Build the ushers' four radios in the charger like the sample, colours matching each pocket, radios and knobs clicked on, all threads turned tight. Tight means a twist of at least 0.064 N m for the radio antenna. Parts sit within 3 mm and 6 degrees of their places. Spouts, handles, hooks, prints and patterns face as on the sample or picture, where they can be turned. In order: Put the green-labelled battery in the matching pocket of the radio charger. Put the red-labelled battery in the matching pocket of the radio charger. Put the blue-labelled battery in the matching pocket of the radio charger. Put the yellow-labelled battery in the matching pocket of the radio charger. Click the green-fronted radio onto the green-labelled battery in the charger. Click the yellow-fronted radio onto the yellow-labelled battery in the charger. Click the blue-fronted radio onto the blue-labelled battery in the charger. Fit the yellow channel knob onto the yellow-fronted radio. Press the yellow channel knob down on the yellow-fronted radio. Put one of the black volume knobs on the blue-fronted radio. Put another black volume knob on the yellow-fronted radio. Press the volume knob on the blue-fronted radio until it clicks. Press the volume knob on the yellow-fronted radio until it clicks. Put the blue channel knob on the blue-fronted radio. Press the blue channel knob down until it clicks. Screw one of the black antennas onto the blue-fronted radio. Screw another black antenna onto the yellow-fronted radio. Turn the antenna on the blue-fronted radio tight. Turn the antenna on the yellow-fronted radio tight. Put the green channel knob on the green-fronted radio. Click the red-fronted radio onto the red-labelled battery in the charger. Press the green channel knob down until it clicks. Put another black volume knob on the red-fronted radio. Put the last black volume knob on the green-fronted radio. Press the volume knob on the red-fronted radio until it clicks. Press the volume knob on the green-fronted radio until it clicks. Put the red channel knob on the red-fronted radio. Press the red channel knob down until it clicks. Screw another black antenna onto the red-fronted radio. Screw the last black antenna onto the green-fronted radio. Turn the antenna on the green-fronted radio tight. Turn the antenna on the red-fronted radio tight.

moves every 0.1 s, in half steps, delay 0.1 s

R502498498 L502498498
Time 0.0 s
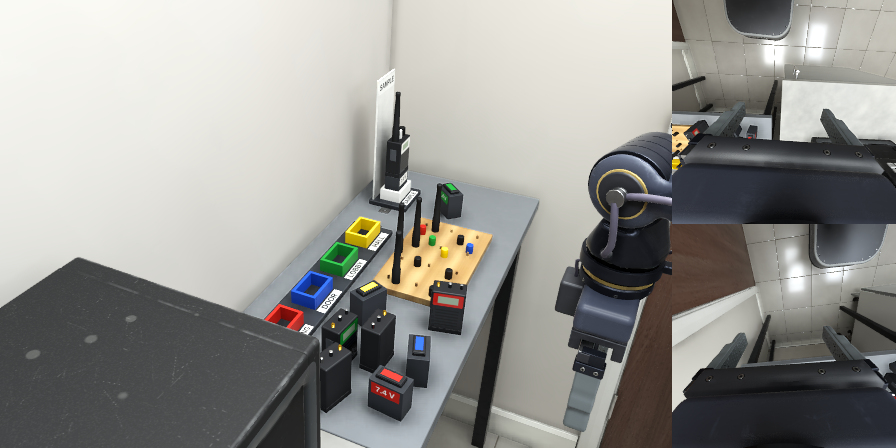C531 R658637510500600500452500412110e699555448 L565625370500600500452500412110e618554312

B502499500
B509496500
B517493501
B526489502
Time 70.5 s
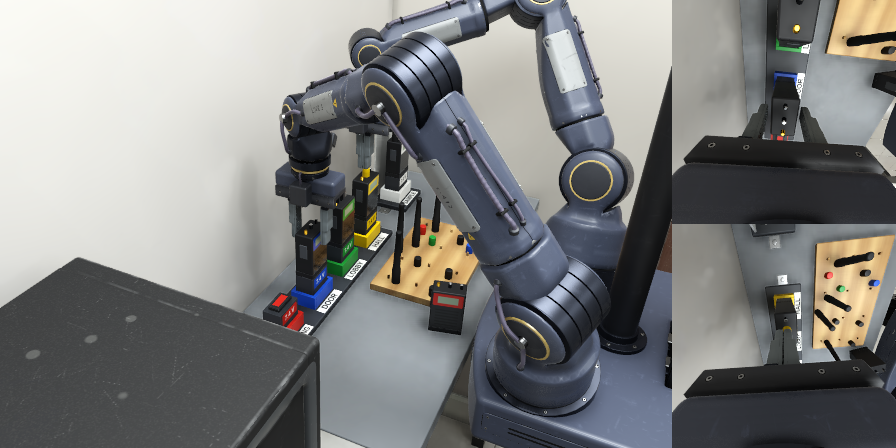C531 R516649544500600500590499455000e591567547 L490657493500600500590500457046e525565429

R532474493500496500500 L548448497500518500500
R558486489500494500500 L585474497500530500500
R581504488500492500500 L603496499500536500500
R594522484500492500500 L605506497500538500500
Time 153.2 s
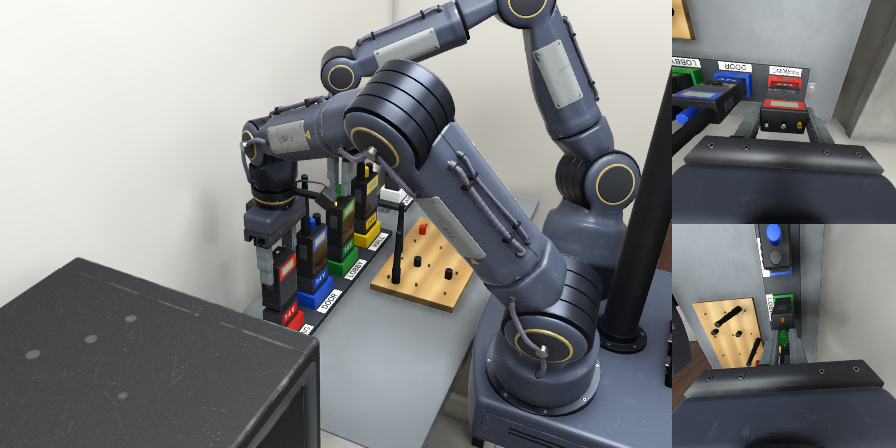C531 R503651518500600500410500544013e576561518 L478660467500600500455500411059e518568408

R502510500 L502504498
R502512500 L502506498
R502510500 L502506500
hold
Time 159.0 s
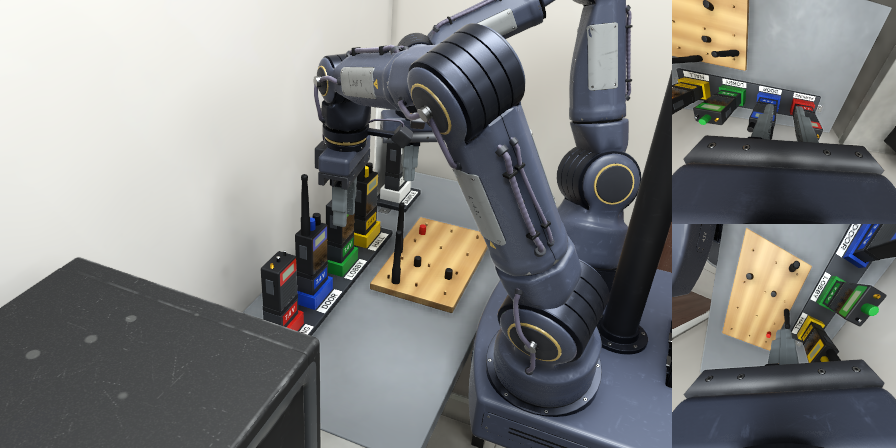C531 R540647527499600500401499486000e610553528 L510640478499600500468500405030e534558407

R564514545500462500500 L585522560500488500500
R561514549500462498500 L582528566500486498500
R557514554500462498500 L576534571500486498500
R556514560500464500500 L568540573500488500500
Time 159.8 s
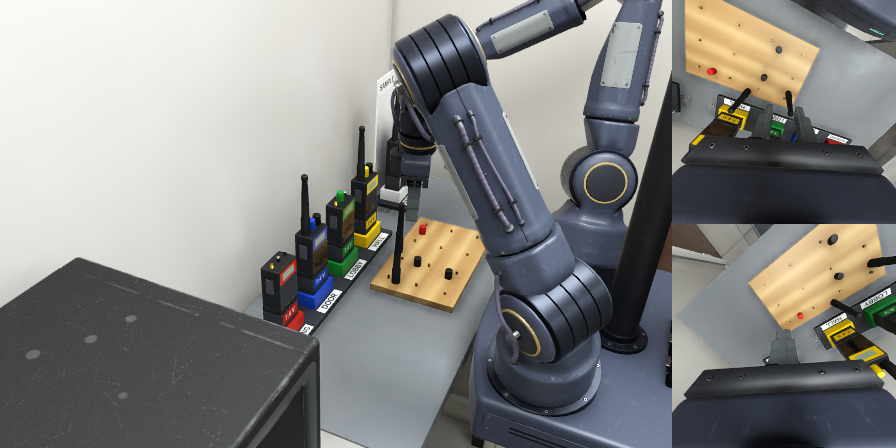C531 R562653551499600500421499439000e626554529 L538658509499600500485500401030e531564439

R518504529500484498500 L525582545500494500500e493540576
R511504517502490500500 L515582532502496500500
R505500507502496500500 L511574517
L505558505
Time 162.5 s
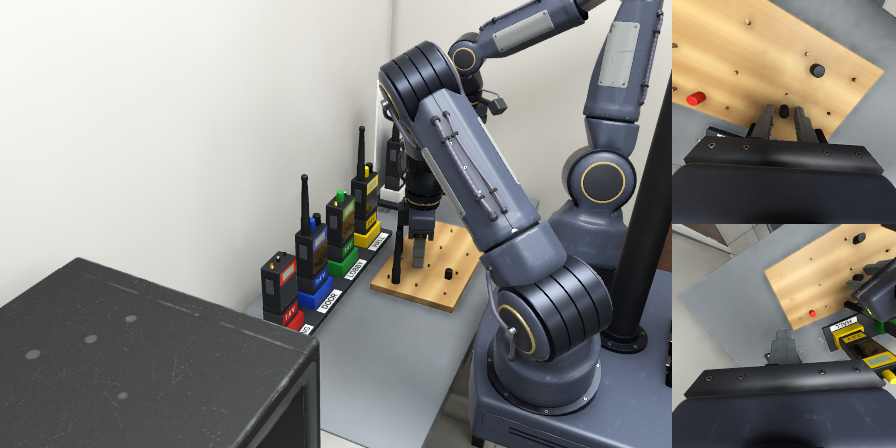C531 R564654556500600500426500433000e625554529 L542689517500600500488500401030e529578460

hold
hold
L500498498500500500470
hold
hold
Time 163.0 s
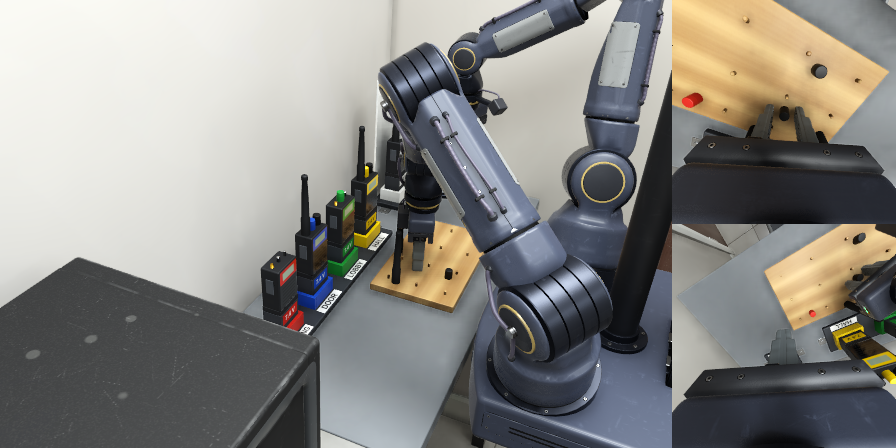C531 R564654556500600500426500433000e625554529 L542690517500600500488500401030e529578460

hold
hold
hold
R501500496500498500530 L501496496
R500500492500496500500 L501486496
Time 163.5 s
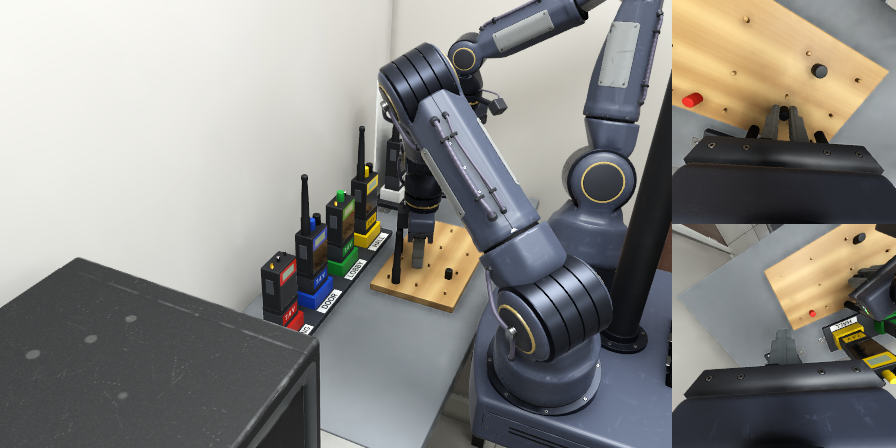C531 R564654556500600500426500433000e625554529 L542689517500600500488500401013e529578460

R499502487500490500500 L501472496500498500500
R499506479500482500500 L501450488500496500500e499476469
R496510470500476500500 L498432475500494500500e499464451
R494512462500468500500 L495424452500486500500e505452431
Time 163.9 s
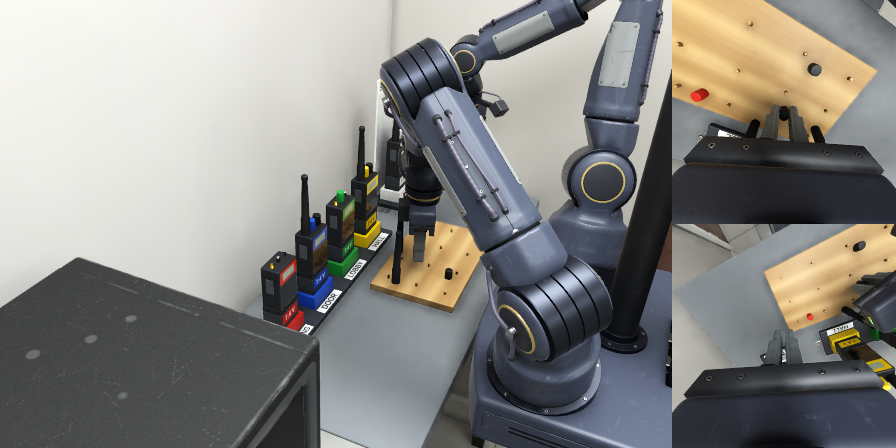C531 R564655553500600500433500426019e625554529 L542681515500600500491500400013e530573454

R495512458500464500500 L491424432500478500500e508446418
R495514458500464500500 L485428421500474500500e511448408
R493514457500464500500 L480436416500472500500e515456405
R493514457500464500500 L472444414498468500500e520464402
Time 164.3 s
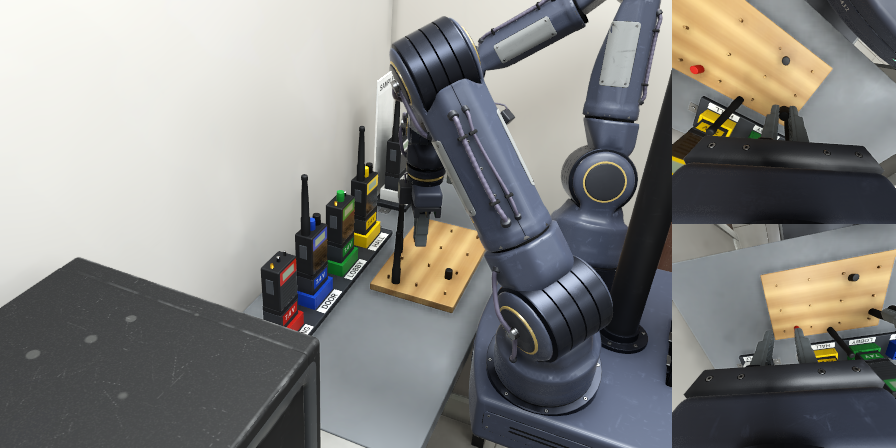C531 R562659545500600500455500411030e623554530 L540666501500600501507501400013e533561434

R495514458500464500500 L466448416498464500500e522470404
R495514460500462502500 L458450421500462500500
R495514460500464502500 L453454428500464500500
R495514460500464500500 L448462439498466500500
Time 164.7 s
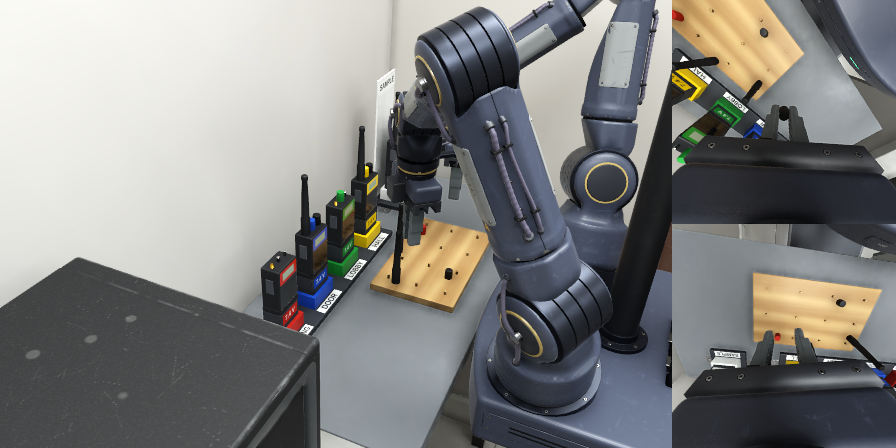C531 R561662536500600500482500402030e621554530 L532654483500600501533501406013e538556414

R493514459500464500500 L441464446498464500500
R493516457500464500500 L433464454500462500500
R495516458500464500500 L428466463500462502500
R495516458500462500500 L420468474500464502500
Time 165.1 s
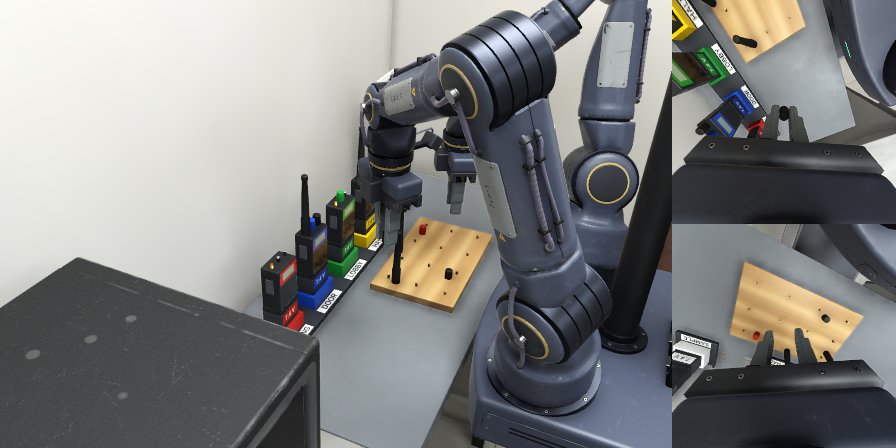C531 R559666527500600500509500400030e616554530 L518647472500600501558501418013e542555405

R495516460500462500500 L414472481500464502500
R495518460500464500500 L410476490500464500500
R495518460500464502500 L408482500500464500500
R495522458500464502500 L406492505500466500500
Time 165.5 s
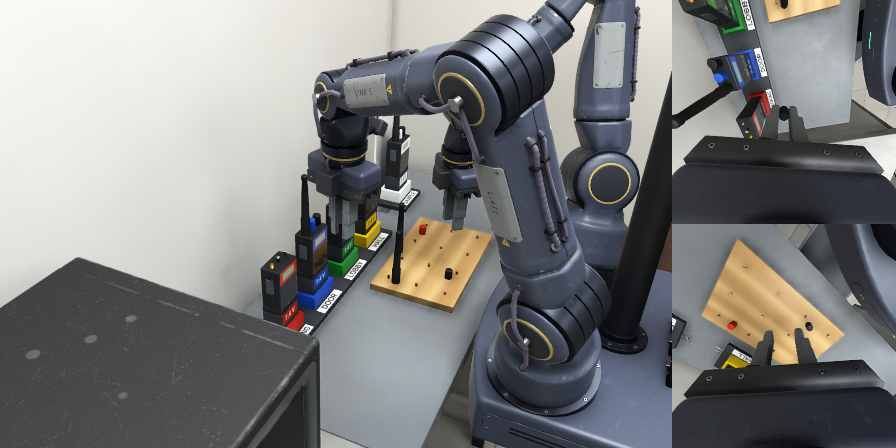C531 R558670518500600500536500407030e609554529 L499641469500600501578500437013e537556407

R497522460500466500500 L418504510500472502500
R496524462500466500500 L436518510500478502500
R496526464500468500500 L455528508500486502500
R498528471500474500500 L476528505502492502500
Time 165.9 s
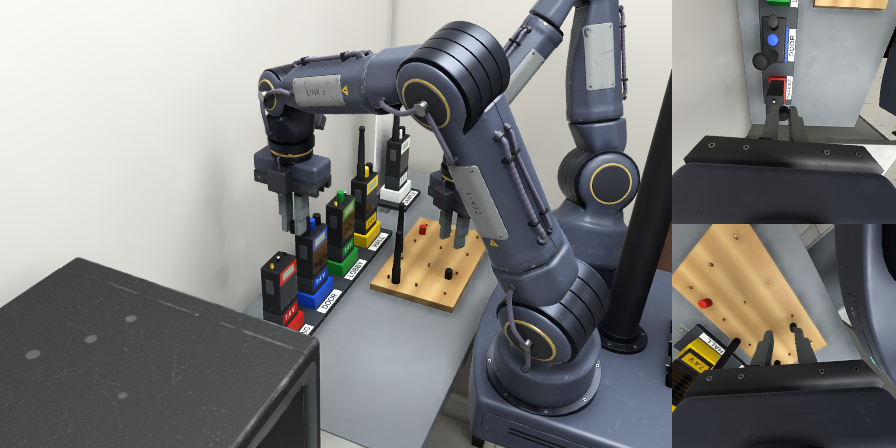C531 R557675510500600500560500420030e600555528 L482643471500600500589500454013e529560414

R499528479498480500500 L494520501
R499526487 L502512500500500500500
R501522494500496502500
R502512498 L502500500
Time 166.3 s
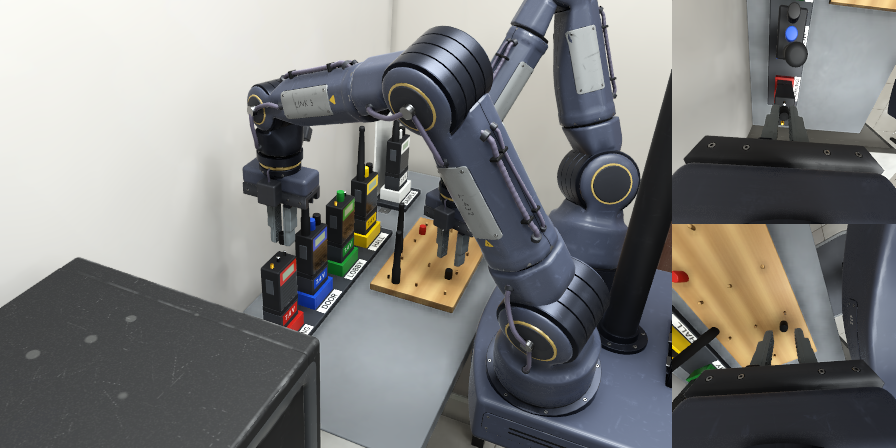C531 R556681506500600500569500427030e592556527 L480647471500600500590500456013e528561415

R502504500
hold
L502500498
hold
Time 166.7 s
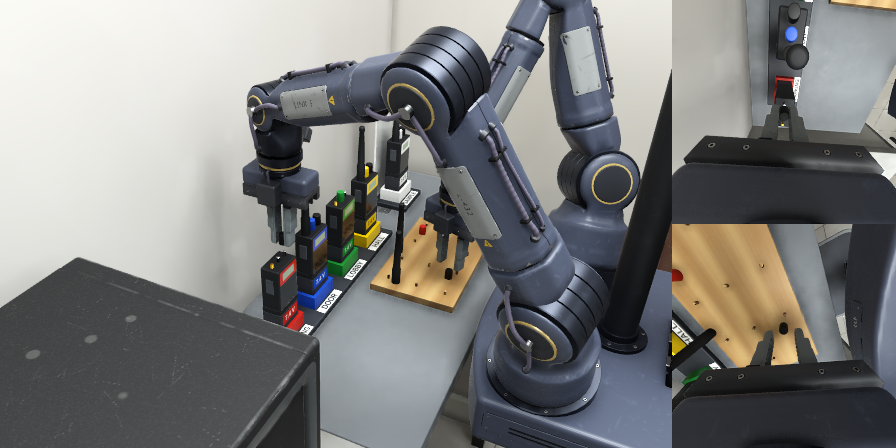C531 R556682506500600500569500428030e591557527 L480647471500600500590500455013e528561415

hold
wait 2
L504498501
R502500500
hold
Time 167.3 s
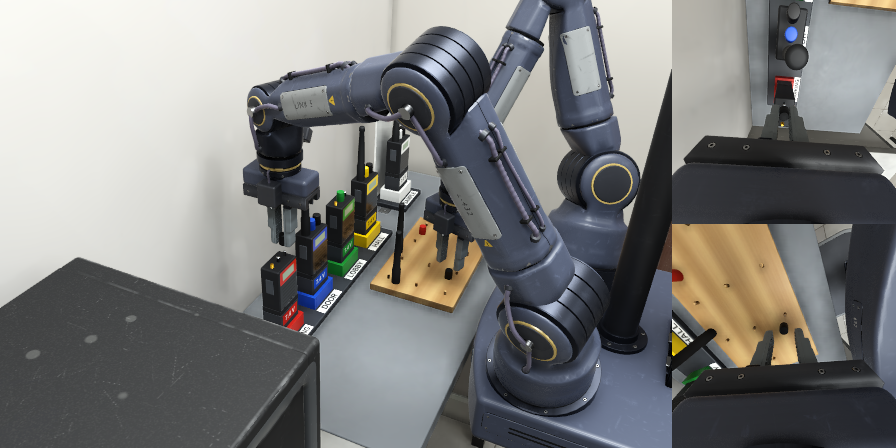C531 R556682506500600500569500428030e591557527 L480648471500600500590500456013e528561415

hold
hold
R502506498
R502514500
R502522500
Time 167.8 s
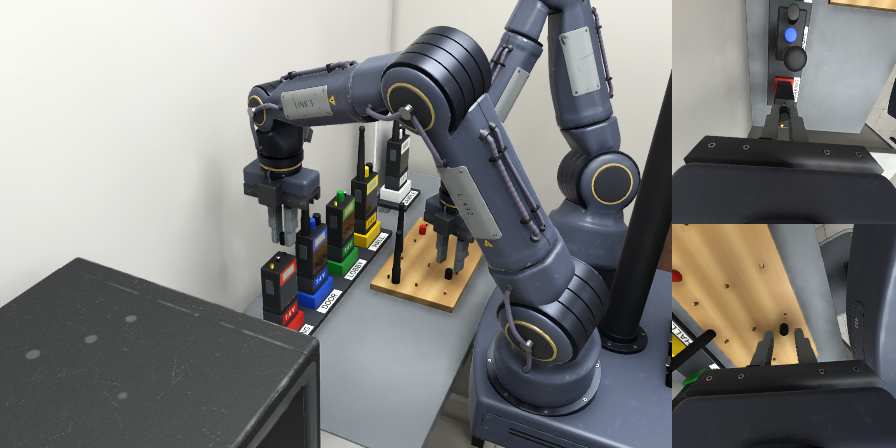C531 R556684506500600500569500428030e589557526 L480648471500600500590500455013e528561415

R502526498
R502524498
R502518500
R502508500
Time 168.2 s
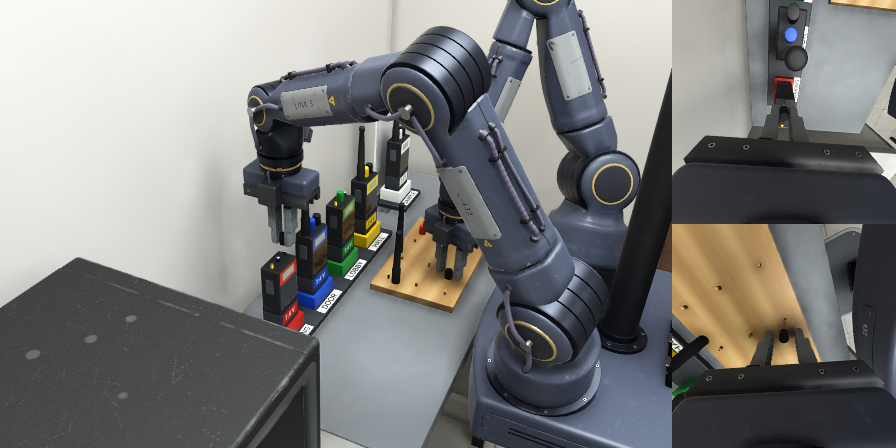C531 R556689507500600500569500428030e583559525 L480648471500600500590500455013e528561415

L502498500
hold
R502498498500500500470
hold
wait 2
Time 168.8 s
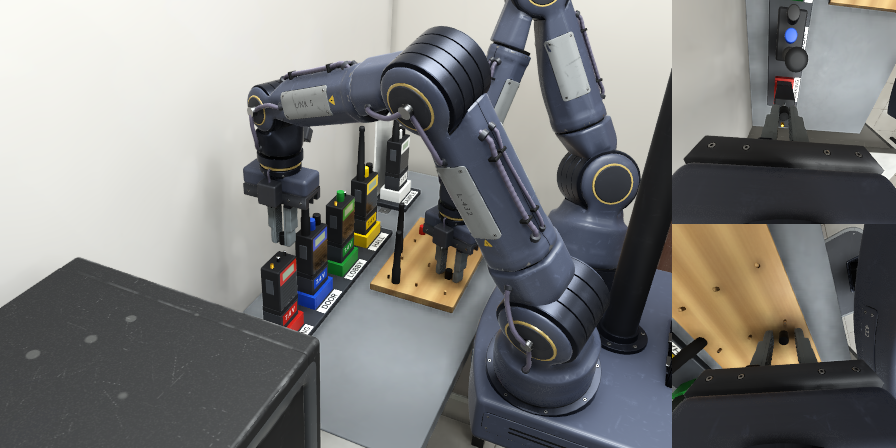C531 R556689506500600500569500428023e583559524 L480648472500600500590500455013e528561415

hold
hold
R500498500
R500488500
R500472500
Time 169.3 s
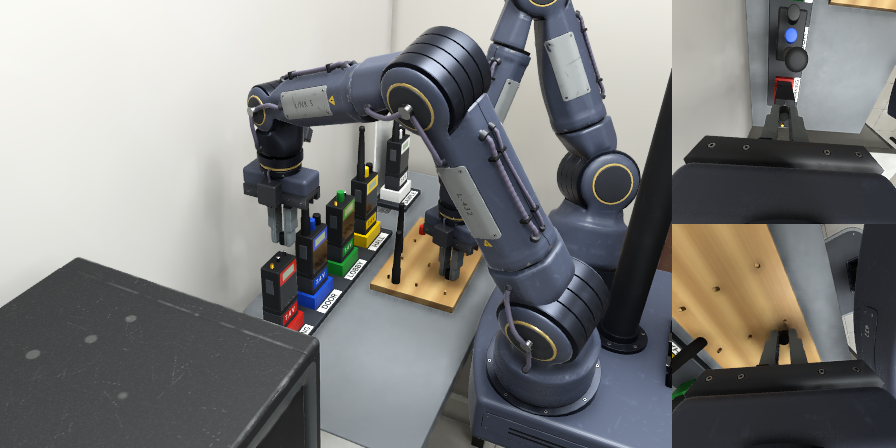C531 R556689506500600500569500428013e584559525 L480648472500600500590500455013e528561415

R489452504500498500500
R473434508500494500500
R456424515500490500500
R440422519500488500500
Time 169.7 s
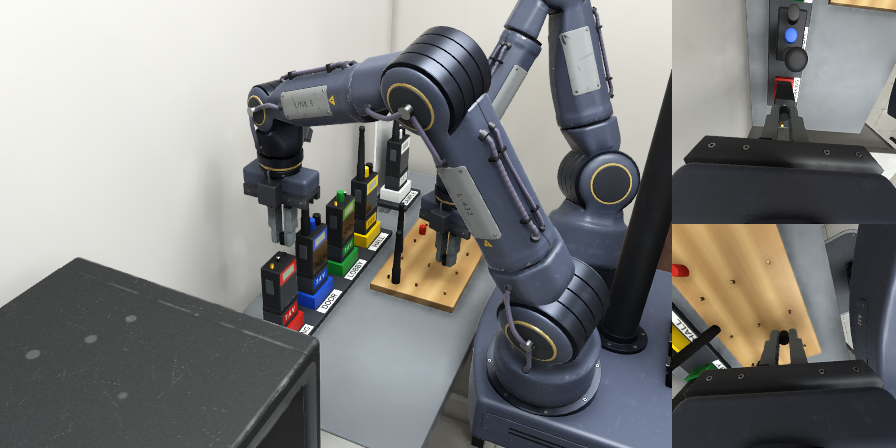C531 R552678508500600500571500430013e596556529 L480648472500600500590500455013e528561415

R429422523500486498500
R427428524500486498500
R422430525500484500500
R422434525502484502500
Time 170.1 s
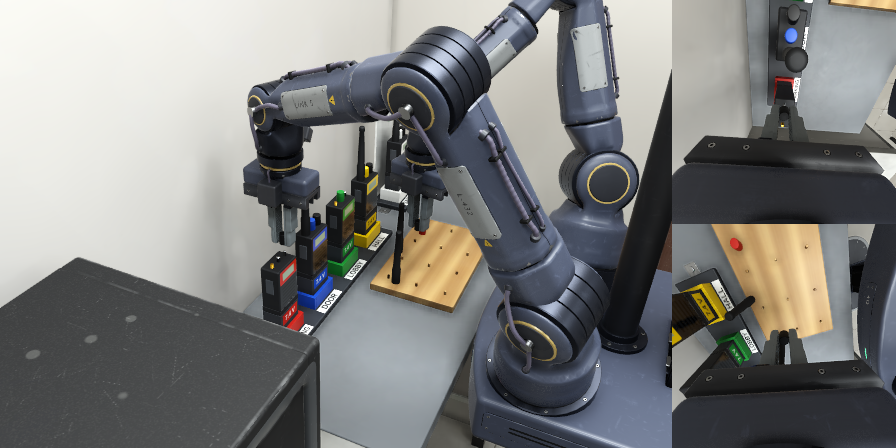C531 R536661513501600500578499438013e596557531 L480648472500600500590500455013e528561415

R420436527502484502500
R420442527500484500500
R420448525500484500500
R427460522500486500500
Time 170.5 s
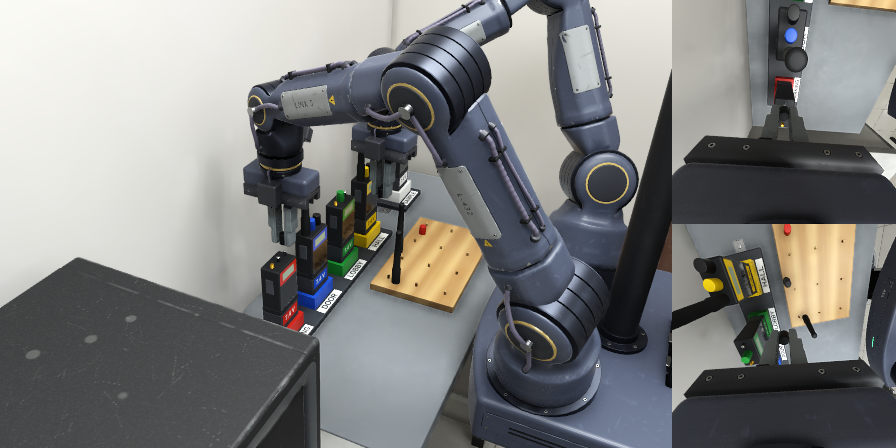C531 R518647519500600500586499448013e588559532 L480648472500600500590500455013e528561415

R440482519502488502500
R453502516502490502500
R477516509
R493518503
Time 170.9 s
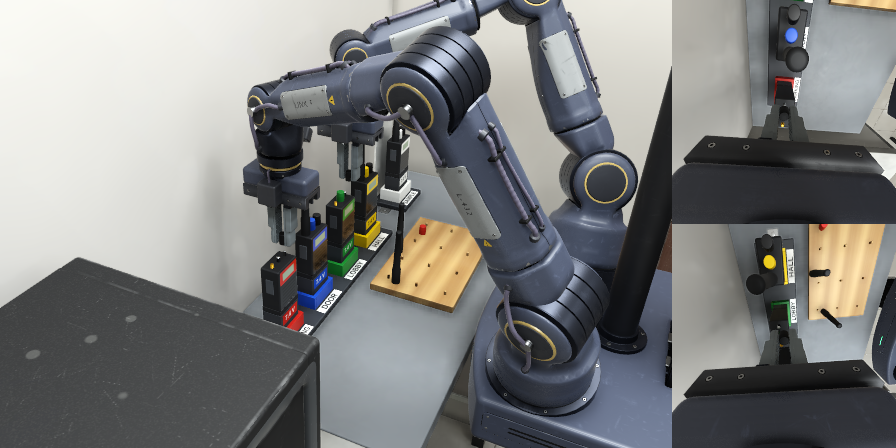C531 R506645522500600500590500456013e580563532 L480648472500600500590500455013e528561415

R502512500
R502506498
hold
hold
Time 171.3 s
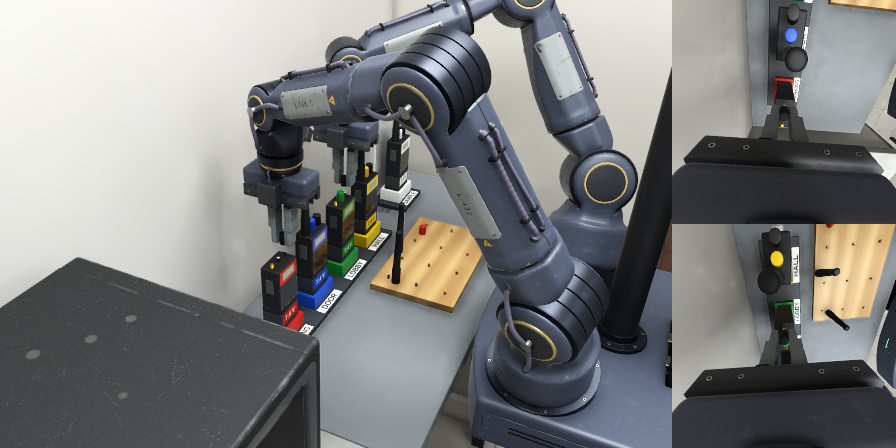C531 R506648522500600500590500456013e579564532 L480648472500600500590500455013e528561415

hold
R504508501 L502508498
R506516501 L502516498
R504516501 L502516498
R502512500 L502512498
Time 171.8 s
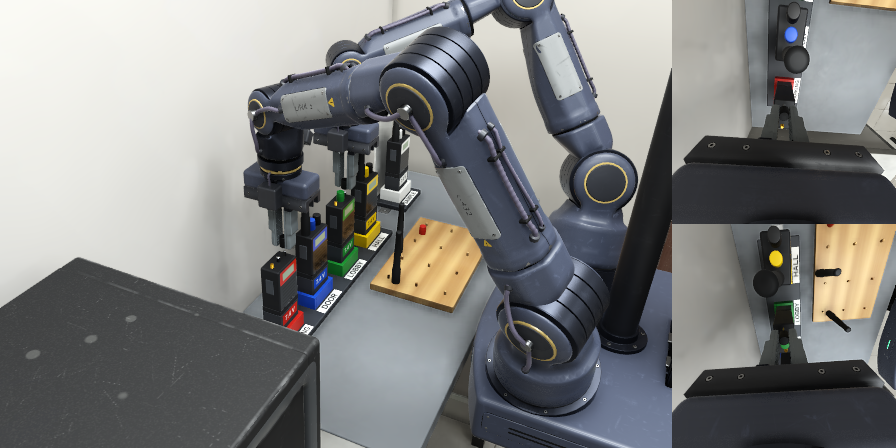C531 R506650523500600500590500456013e579564533 L480650471500600500590500455013e527561416

R502510500 L502510498
R502512500 L502510498
R502510498 L502510500
R502510498 L502510500
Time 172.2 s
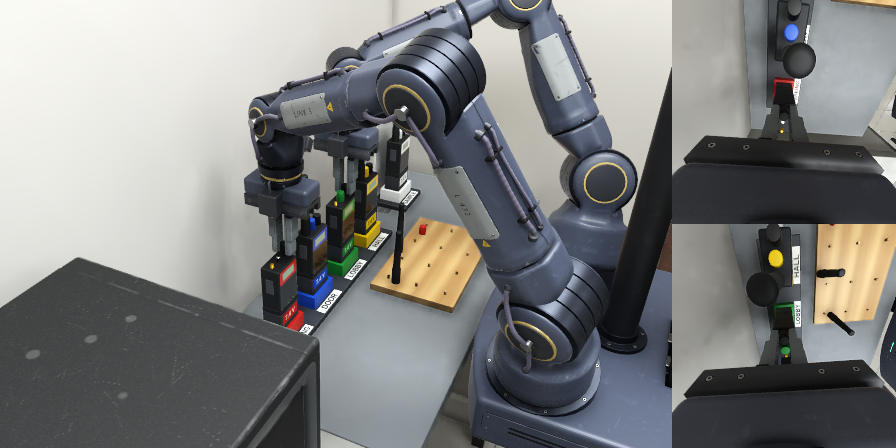C531 R506653523500600500590500456013e578565533 L480652471500600500590500456013e527562416

L502506498
hold
hold
R502504498500500500510 L502502498500500500510
R502504498500500500509
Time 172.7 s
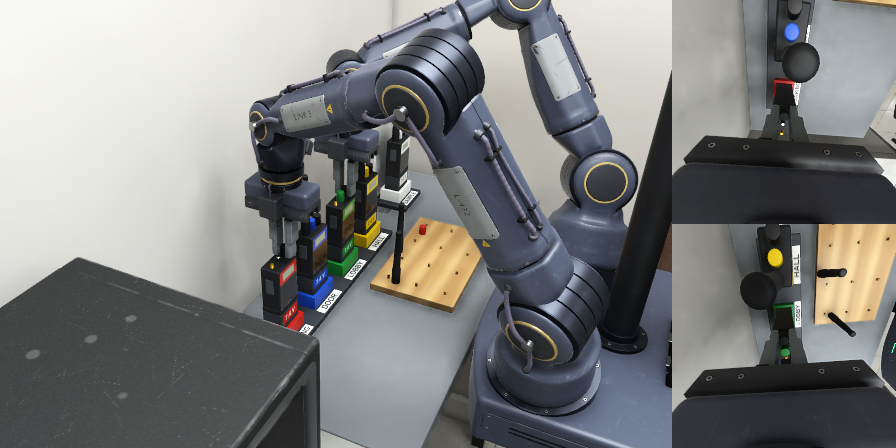C531 R506653523499600500590501455013e578565533 L480653471499600500590501456013e526562416

hold
hold
hold
R502498500500500500500
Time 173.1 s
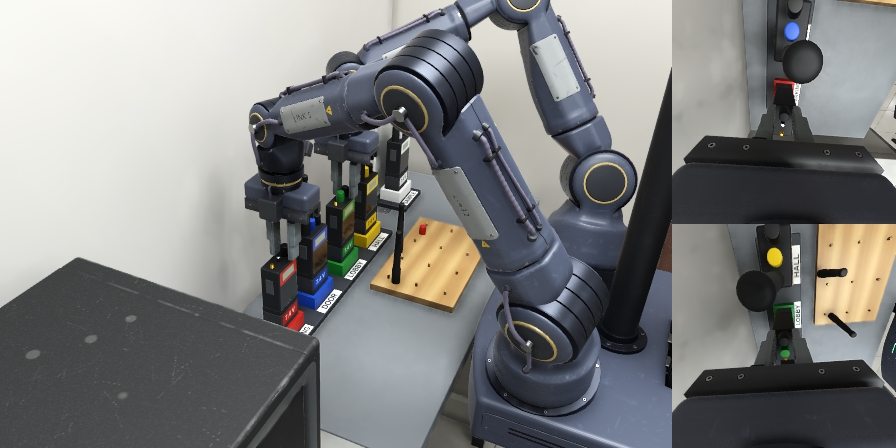C531 R506654523500600500590500456022e578565533 L480654471500600500590500456023e526562416

R502490498 L502490500
R502474498 L502476500
R500468498 L502468500
R502476498 L504476499
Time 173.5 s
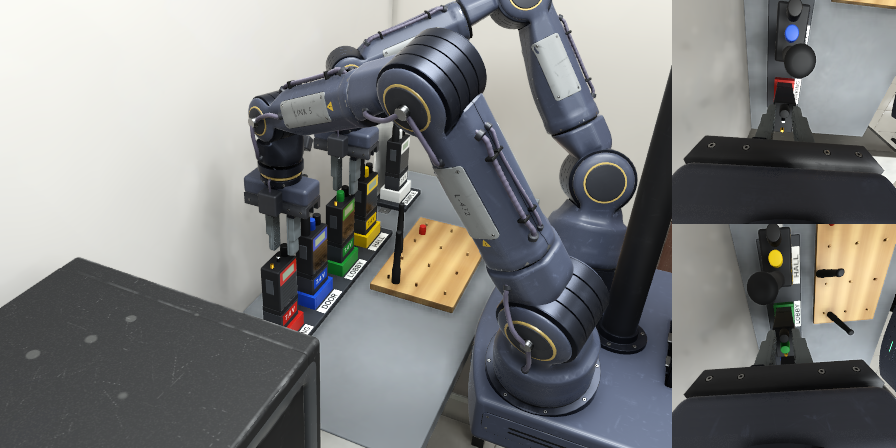C531 R506650523500600500590500456022e579564533 L480650471500600500590501455023e528561416

R502488500 L502486498
R502494500
hold
R502498500500500500478 L502498500500500500477
hold
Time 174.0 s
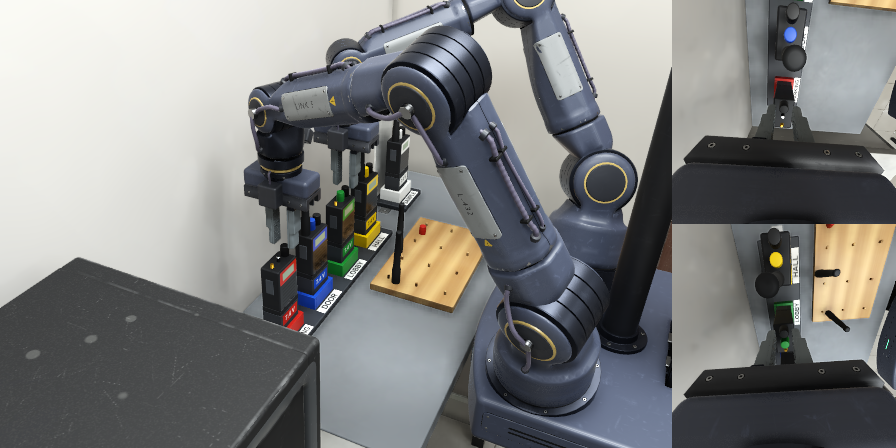C531 R506648523500600500590500456022e580564533 L480648471500600500590501455023e528561415

hold
L502500498
hold
hold
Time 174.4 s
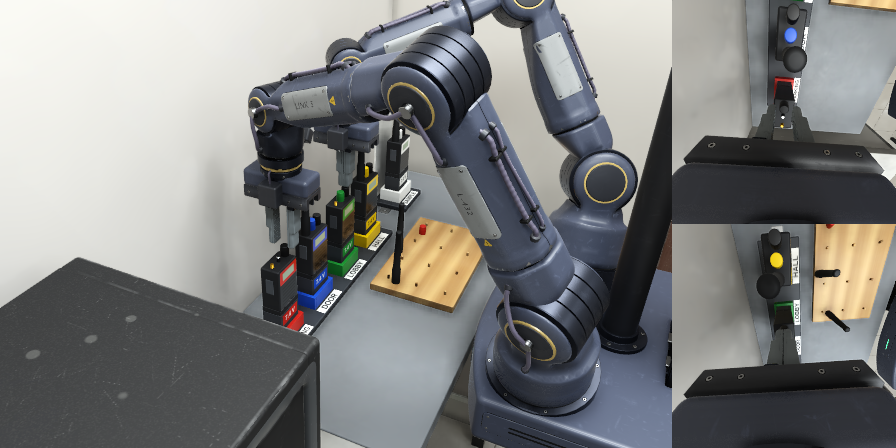C531 R506648523500600500590500456000e579564533 L480648471500600500590500455023e528561415

hold
hold
hold
hold
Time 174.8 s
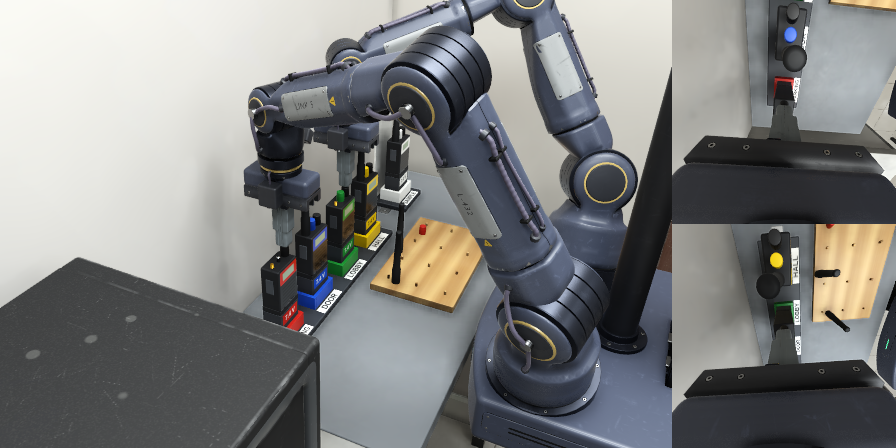C531 R506648523500600500590500456000e579564533 L480648471500600500590500455000e528561415

R502500498
R502506498 L502506500
R502512498 L502514500
R502520500 L502522498
